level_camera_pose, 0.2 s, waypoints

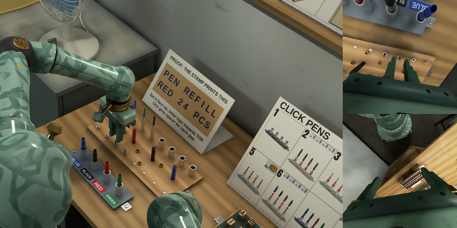R 79 915 511, 0 100 0, -21 0 98, 110. L -51 1100 1077, -1 100 0, -67 -1 74, 22. Base. Camera 1159, 7 68 73, 99 -10 0
R520729378500600500479500598110 L487775519499600500433499574022 B500500500

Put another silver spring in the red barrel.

L487776519
